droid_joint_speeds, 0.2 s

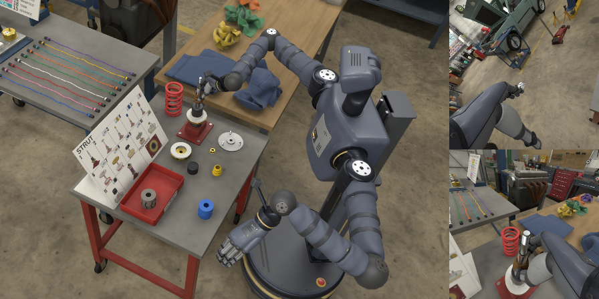R joints 89 63 -94 121 43 -102 151, 535 -356 225, 50 3 -87, 6 -100 0, 26, tips 15 24 125, 24 64 126, 6 66 125, -10 40 59, -21 40 54. L joints 93 84 -69 117 70 -91 55, 469 430 345, 0 0 -100, -91 -42 0, 96, tips 15 12 123, 21 -106 124, 4 -106 125, -13 -107 122, -28 -104 102. Torso joints 655. Base. Camera 694 1038 1512, -14 -64 -76, -99 8 11

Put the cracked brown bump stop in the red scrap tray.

[0.02, 0.01, 0.03, 0.01, 0.03, -0.02, -0.03, 0.88, 0.000, 0.000, 0.000, 0.000, 0.000, 0.000, 0.000, 0.000, 0.000, 0.000, 0.003, -0.008, 0.001, 0.001, -0.005, 0.00, 0.00, 0.00, 0.00, 0.00, 0.00, 0.00, 0.00, 0.000, 0.000, 0.000, 0.000, 0.000, 0.000, 0.000, 0.000, 0.000, 0.000, 0.000, 0.000, 0.000, 0.000, 0.000, 0.000, 0.000, 0.000, 0.00]
